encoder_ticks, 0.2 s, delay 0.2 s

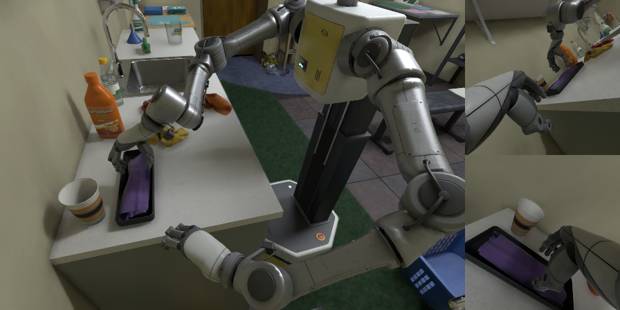R joints 78 5 -77 62 35 -71 83, 765 156 990, 9 0 -100, 100 -2 9, 58, tips 13 14 134, 25 88 135, 6 88 135, -11 88 132. L joints 23 70 -48 74 -1 40 63, 657 433 957, 43 -44 -79, -55 57 -62, 50, tips 13 -18 134, 25 -84 136, 7 -83 135, -11 -84 131. Torso joints 793. Base. Camera 641 734 1505, -23 -72 -66, -96 28 3
2930,2107,1169,2753,2441,1236,2994,58,13,14,134,25,88,135,6,88,135,-11,88,132,2311,2841,1499,2892,2039,2499,2769,50,13,-18,134,25,-84,136,7,-83,135,-11,-84,131,793,0,0,2048

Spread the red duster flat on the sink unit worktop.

2928,2151,1175,2843,2434,1198,3008,58,13,14,134,25,88,135,6,88,135,-11,89,132,2311,2841,1499,2892,2039,2498,2769,50,14,-18,134,24,-84,136,7,-83,135,-11,-84,131,792,0,0,2048
